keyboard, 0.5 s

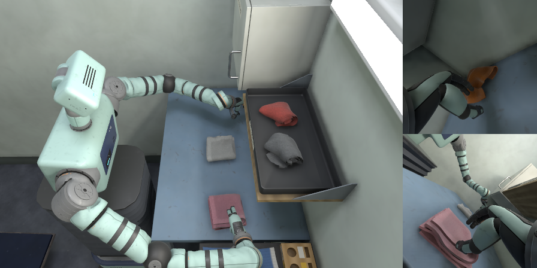R 89 1011 403, -7 86 51, -12 -52 85, 40, tips 13 13 104, 18 65 105, 3 66 105. L 181 978 953, 20 97 17, -75 26 -61, 36, tips 13 -15 104, 18 -63 105, 3 -63 105. Base. Camera 1072, -2 77 63, 100 2 0

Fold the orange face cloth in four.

R> a5 r26 s14 k7 e1 l1 L> x1
